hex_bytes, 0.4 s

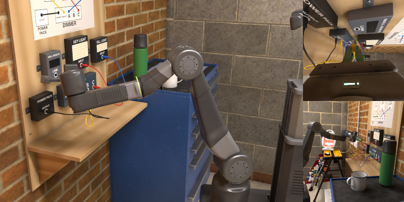R -303 354 1239, -27 23 94, -5 -97 23, 13. Base. Camera 589, 0 33 94, 100 -1 0

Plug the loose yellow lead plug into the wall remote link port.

8C58618BC5D56F57DAFFF800800800
